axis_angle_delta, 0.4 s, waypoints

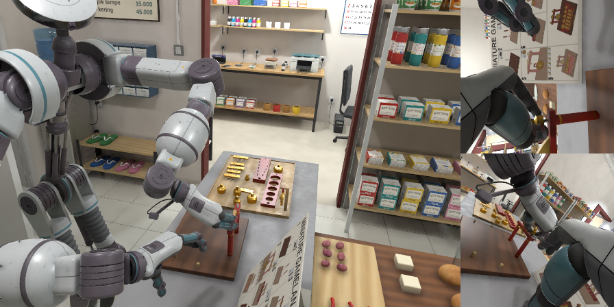R 620 -355 994, 22 43 -87, 37 79 49, 119, tips 21 -14 152, 30 130 154, 6 130 154. L 694 -146 1010, 48 65 -59, -83 54 -8, 6, tips 24 -39 154, 24 -75 154, 9 -55 79. Base. Camera 909 -969 1620, -24 88 -41, 96 28 4

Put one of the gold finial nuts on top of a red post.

right position: 0.0 0.0 0.0; thumb: 0.0 0.0 0.0; index: 0.0 0.0 0.0; middle: 0.0 0.0 0.0
left position: -0.1 0.0 -0.7; gripper: 0.0; thumb: 0.0 -0.6 -0.2; index: 0.0 0.6 -0.2; middle: 0.0 0.0 0.0
base: 0.0 0.0 0.0
